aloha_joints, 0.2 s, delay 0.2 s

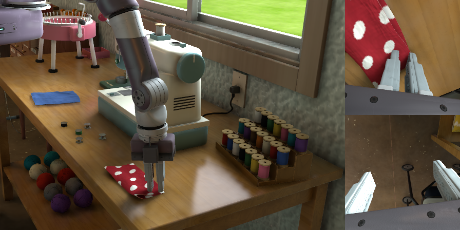R joints -14 24 25 106 0 25 15, 404 -100 1009, 0 0 -100, 0 100 0, 94. L joints 12 64 48 42 -7 22 -54, 493 288 766, 7 6 -100, 75 66 9, 14. Torso joints 816. Camera 1231 -336 1299, -70 63 -35, 66 75 4
[0.205, 1.118, 0.834, 0.738, -0.114, 0.377, -0.950, 0.15, -0.252, 0.421, 0.431, 1.850, -0.001, 0.441, 0.253, 1.00, 0.816]

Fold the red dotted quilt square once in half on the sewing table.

[0.234, 1.220, 0.724, 0.683, 0.022, 0.526, -1.110, 0.15, -0.252, 0.423, 0.429, 1.847, -0.001, 0.444, 0.254, 1.00, 0.816]
